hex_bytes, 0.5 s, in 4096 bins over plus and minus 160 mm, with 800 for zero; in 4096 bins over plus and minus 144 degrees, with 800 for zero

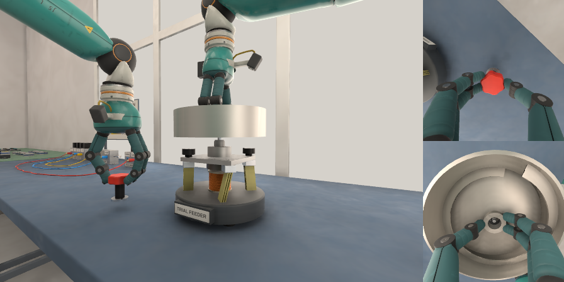R 16 -23 381, 0 100 0, -37 0 -93, 29, tips 0 -23 144, 12 24 146, -12 23 146. L -186 78 379, 1 100 0, -100 1 0, 31, tips 0 25 145, 12 -23 146, -12 -24 146. Base. Camera 146, 0 2 100, 100 0 0

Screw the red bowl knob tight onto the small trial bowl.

7FE7F58EE800800800E298008008008008008008008008007639742CE7FA7FE800DEF80080080080080E802800800800800800800
